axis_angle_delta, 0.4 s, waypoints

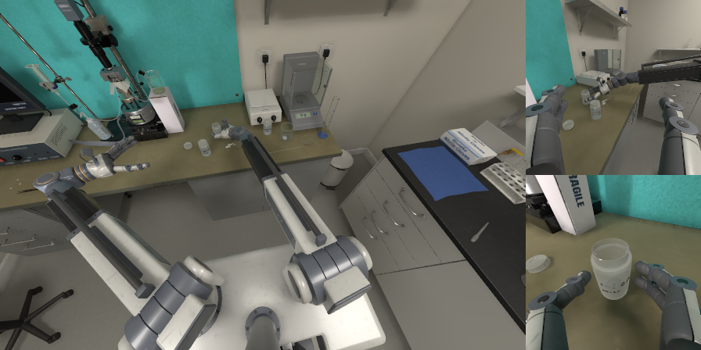R 871 83 946, 72 55 -43, 61 -80 -1, 61, tips 0 -41 146, 12 38 147, -12 38 147. L 552 353 1167, 45 -89 -7, -89 -45 -4, 126, tips 0 75 145, 12 -74 147, -12 -74 147. Camera 32 -13 1659, 55 -11 -83, -20 -98 0

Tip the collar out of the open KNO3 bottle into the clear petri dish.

right position: 0.4 0.4 -0.2; gripper: 4.5; thumb: 0.0 0.8 0.0; index: 0.0 -0.8 0.0; middle: 0.0 -0.8 0.0
left rotation: 0.40 -0.91 -0.10 0.1
